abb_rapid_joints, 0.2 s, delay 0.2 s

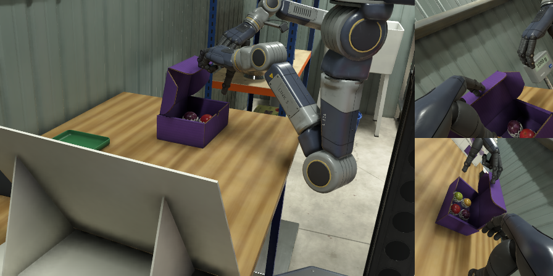R joints 76 74 -81 103 101 -61 -55, 473 -232 955, 30 5 -95, 31 94 15, 71, tips 15 4 124, 21 90 125, 4 90 125, -13 90 122, -27 92 108. L joints 30 3 -56 129 3 -58 7, 443 2 968, 48 -34 -81, -76 31 -58, 92, tips 15 8 124, 24 -101 126, 6 -97 126, -10 -40 66, -22 -39 59. Torso joints 539. Base. Camera 34 1143 1280, 32 -87 -38, -93 -36 6
T_ROB_R: MoveAbsJ [75.7,74.2,-81.2,103.4,101.1,-60.8,-54.7], vmax, fine, tool0;
T_ROB_R: g_MoveTo 71.5;
T_ROB_R: Set_thumb [14.8,3.6,124.1];
T_ROB_R: Set_index [21.3,90.1,125.3];
T_ROB_R: Set_middle [4.3,90.1,125.1];
T_ROB_R: Set_ring [-12.6,90.0,121.7];
T_ROB_R: Set_little [-27.1,91.6,108.3];
T_ROB_L: MoveAbsJ [29.5,3.0,-56.0,128.7,3.5,-57.6,6.6], vmax, fine, tool0;
T_ROB_L: g_MoveTo 91.7;
T_ROB_L: Set_thumb [15.2,7.5,124.4];
T_ROB_L: Set_index [23.8,-101.3,125.6];
T_ROB_L: Set_middle [5.7,-97.0,125.5];
T_ROB_L: Set_ring [-9.6,-40.4,66.1];
T_ROB_L: Set_little [-21.6,-39.0,59.4];
Set_torso [539.0];
Set_base [0.0,0.0,0.0];

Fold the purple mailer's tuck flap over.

T_ROB_R: MoveAbsJ [71.7,74.6,-80.7,99.9,101.5,-59.2,-43.7], vmax, fine, tool0;
T_ROB_R: g_MoveTo 64.5;
T_ROB_R: Set_thumb [14.9,6.8,124.1];
T_ROB_R: Set_index [21.2,87.8,125.2];
T_ROB_R: Set_middle [3.3,89.5,125.1];
T_ROB_R: Set_ring [-12.6,87.9,121.7];
T_ROB_R: Set_little [-27.0,89.6,109.4];
T_ROB_L: MoveAbsJ [30.1,27.5,-50.0,128.5,21.7,-72.5,11.4], vmax, fine, tool0;
T_ROB_L: g_MoveTo 80.7;
T_ROB_L: Set_thumb [15.2,-1.8,126.5];
T_ROB_L: Set_index [23.7,-97.3,126.6];
T_ROB_L: Set_middle [6.6,-93.0,125.1];
T_ROB_L: Set_ring [-9.6,-40.4,63.1];
T_ROB_L: Set_little [-20.6,-39.0,57.4];
Set_base [-0.1,0.1,0.0];
